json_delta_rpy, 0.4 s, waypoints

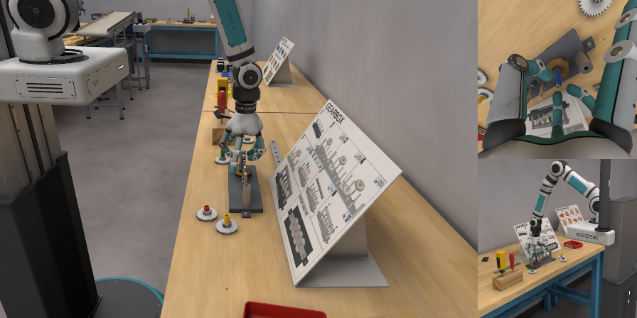R 515 99 934, 0 0 -100, 100 4 0, 32, tips 0 -24 133, 112 -36 130, 14 19 133, -14 20 133, -113 -36 129. Base. Camera 481 -791 1372, 2 90 -44, 100 -1 3

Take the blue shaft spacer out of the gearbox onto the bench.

{"arm": {"position": {"x": 0.2, "y": 0.2, "z": -26.0}, "rotation": {"roll": -0.4, "pitch": -0.3, "yaw": -0.2}, "grip": 0.21, "thumb": {"thumb_x": 0.0, "thumb_y": -0.1, "thumb_z": 0.0}, "index": {"index_x": 0.7, "index_y": -0.3, "index_z": -0.4}, "middle": {"middle_x": -0.5, "middle_y": -0.7, "middle_z": 0.0}, "ring": {"ring_x": -0.2, "ring_y": -0.4, "ring_z": 0.0}, "little": {"little_x": 0.5, "little_y": 0.0, "little_z": 0.8}}, "base": {"forward": 0.0, "left": 0.3, "turn_left": 0.0}}
